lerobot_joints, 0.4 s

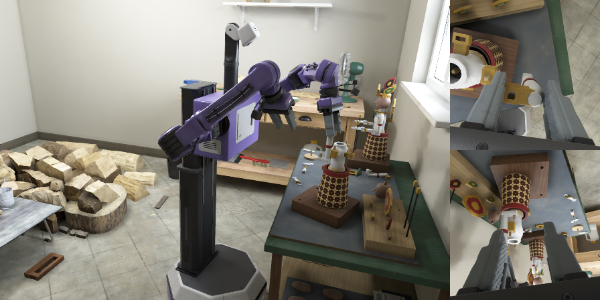R joints 98 82 123 108 87 122 98, 405 -307 435, 20 56 -80, -98 19 -12, 41. L joints 125 -8 80 56 -30 -103 -98, 528 -130 385, 25 -11 -96, -23 -97 6, 43. Torso joints 687. Base. Camera 740 -1403 750, -42 84 -34, 89 46 3
{"right_j1.pos": 98.4, "right_j2.pos": 82.2, "right_j3.pos": 123.2, "right_j4.pos": 107.8, "right_j5.pos": 86.5, "right_j6.pos": 121.5, "right_j7.pos": 97.6, "right_grip.pos": 44, "left_j1.pos": 125.3, "left_j2.pos": -7.8, "left_j3.pos": 79.6, "left_j4.pos": 55.5, "left_j5.pos": -30.4, "left_j6.pos": -102.9, "left_j7.pos": -98.2, "left_grip.pos": 46, "t1.pos": 686.9, "forward.pos": 0.0, "left.pos": 0.0, "turn_left.pos": 0.0}

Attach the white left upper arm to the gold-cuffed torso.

{"right_j1.pos": 98.7, "right_j2.pos": 82.3, "right_j3.pos": 123.0, "right_j4.pos": 107.2, "right_j5.pos": 86.2, "right_j6.pos": 122.6, "right_j7.pos": 96.5, "right_grip.pos": 44, "left_j1.pos": 123.1, "left_j2.pos": -2.7, "left_j3.pos": 78.5, "left_j4.pos": 63.6, "left_j5.pos": -34.6, "left_j6.pos": -100.9, "left_j7.pos": -98.9, "left_grip.pos": 35, "t1.pos": 685.7, "forward.pos": 0.0, "left.pos": 0.0, "turn_left.pos": 0.0}
